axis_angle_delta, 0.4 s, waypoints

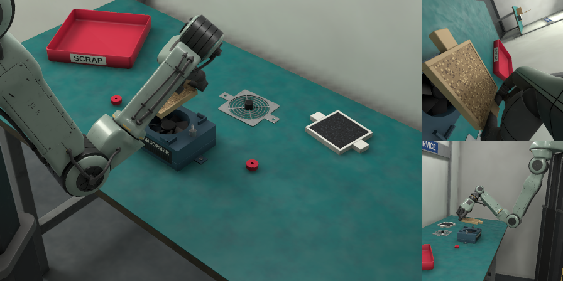R 540 -224 133, 43 -25 -87, 50 87 0, 9, tips 23 37 128, 24 74 130, 8 54 75, -14 52 67. Base. Camera -693 -530 992, 76 16 -63, 21 -98 1

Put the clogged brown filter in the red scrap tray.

position: 0.0 0.0 0.9; gripper: 0.0; thumb: 0.0 0.6 -0.3; index: 0.1 -0.8 -0.4; middle: 0.0 0.0 0.1; ring: 0.0 -0.1 0.0
base: 0.0 0.0 0.0
